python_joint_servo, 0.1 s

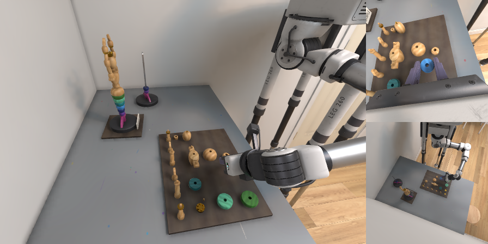R joints -94 87 105 111 52 75 93, 564 129 67, -12 -70 -71, -99 17 0, 33. Torso joints 678. Base. Camera 867 400 495, -35 -72 -60, -91 42 3
arm.servo_j([-1.644, 1.519, 1.833, 1.940, 0.905, 1.310, 1.630])
arm.gripper.move(0.033)
torso.move(0.678)
base.move(0.000, 0.000, 0.000)

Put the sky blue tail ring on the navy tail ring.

arm.servo_j([-1.586, 1.543, 1.815, 2.044, 0.899, 1.212, 1.505])
arm.gripper.move(0.027)
